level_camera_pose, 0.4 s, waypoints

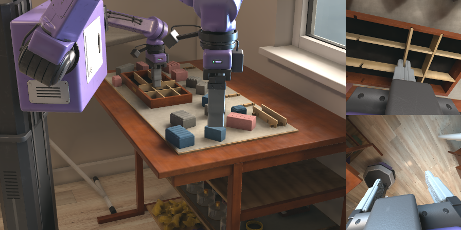R 79 360 919, 0 100 0, -8 0 -100, 94. L -67 629 1882, 0 100 0, 39 0 -92, 3. Base. Camera 679, 0 37 93, 100 1 0
R520590480500600500492500400094 L483657721500600500539500408003 B500500500

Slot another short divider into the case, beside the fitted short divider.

L483658720500600500539500408000
